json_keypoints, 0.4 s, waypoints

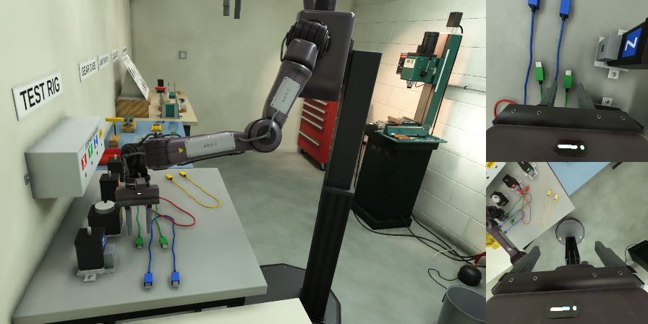R 375 23 644, 0 0 -100, 0 -100 0, 110. L 426 555 45, -16 23 -96, 82 57 0, 38. Base. Camera -16 1173 559, 23 -90 -37, -95 -28 8
{"right": {"points": [375.6, 23.5, 764.0, 375.3, 88.4, 643.9, 375.4, -41.6, 644.0]}, "left": {"points": [445.1, 527.1, 160.1, 450.0, 571.0, 44.9, 402.7, 538.0, 44.7]}, "base": [0.0, 0.0, 0.000]}

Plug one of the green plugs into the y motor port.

{"right": {"points": [375.4, 23.8, 763.9, 375.2, 88.7, 643.9, 375.3, -41.3, 644.0]}, "left": {"points": [440.4, 535.1, 136.0, 445.6, 579.0, 20.8, 398.2, 546.1, 20.5]}, "base": [-0.1, -0.1, 0.000]}
